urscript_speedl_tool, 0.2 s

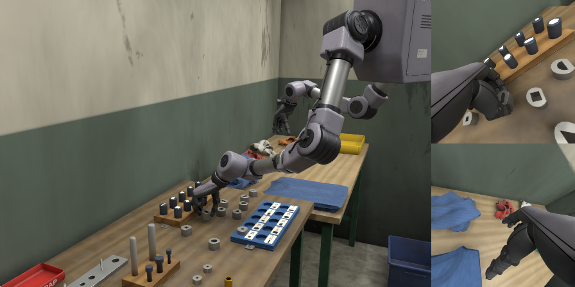R 322 378 1787, 8 99 -10, -37 12 92, 96, tips 15 -12 123, 26 105 124, 5 106 125, -16 106 122, -40 102 103. L -34 554 1235, 0 100 0, 91 0 -42, 28, tips 15 -24 124, 22 -67 125, 5 -68 125, -12 -40 58, -27 -38 54. Base. Camera 585, 0 24 97, 100 0 0

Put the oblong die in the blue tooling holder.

speedl(in_tool([0.000, 0.000, 0.000, 0.00, 0.00, 0.00]), a=5) # right
rq_move(0) # right
set_thumb([0.000, 0.000, 0.000]) # right
set_index([0.000, 0.000, 0.000]) # right
set_middle([0.000, 0.000, 0.000]) # right
set_ring([0.000, 0.000, 0.000]) # right
set_little([0.000, 0.000, 0.000]) # right
speedl(in_tool([0.061, 0.083, -0.105, 0.00, 0.00, 0.59]), a=5) # left
rq_move(219) # left
set_thumb([0.000, 0.000, 0.000]) # left
set_index([0.000, 0.000, 0.000]) # left
set_middle([0.000, 0.000, 0.000]) # left
set_ring([0.000, -0.005, -0.005]) # left
set_little([0.000, -0.003, -0.005]) # left
set_base([0.000, 0.000, 0.00])
